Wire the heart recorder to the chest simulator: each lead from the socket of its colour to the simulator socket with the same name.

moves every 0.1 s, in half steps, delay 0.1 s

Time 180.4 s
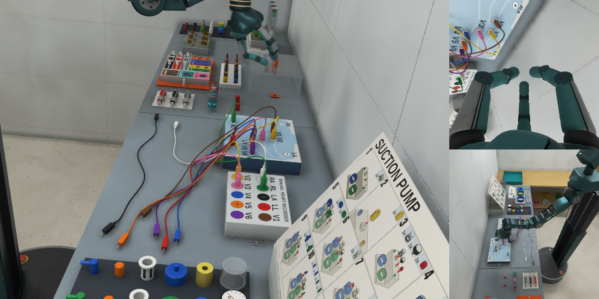C528 R541604585566575492575435510022t500481652i517510652m483510652e455568575

R459520511514488486500
R447526513521484492500
R441532514526482500500
R438538514529482503500
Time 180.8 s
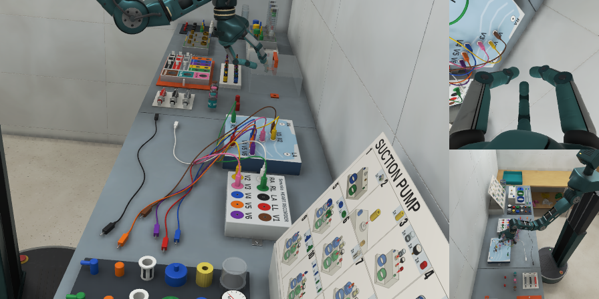C528 R532609588572569505569428510022t500481652i517510652m483510652e443580571

R438542514531480505500
R432550517528478508500
R428558520522478513500
R425564523519478515500
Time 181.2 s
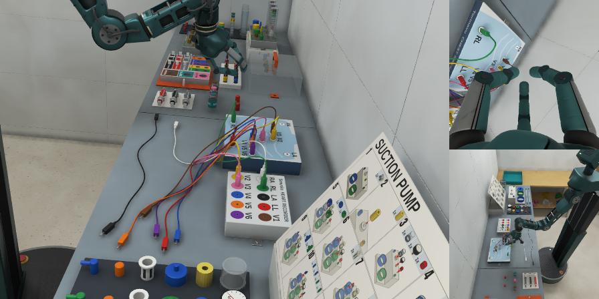C528 R518618592567568530570429504022t500481652i517510652m483510652e431589564

R425566523515478518500
R429570522511476520500
R430574520510474521500
R432576519509474519500
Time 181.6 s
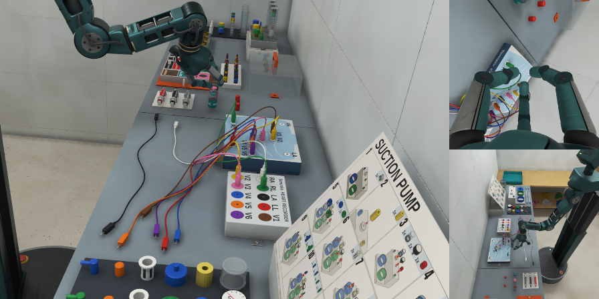C528 R502632597552571548578438509022t500481652i517510652m483510652e422594561

R434576519507474519500
R444570517504476524500
R452562516499478529500
R462556514493482530500
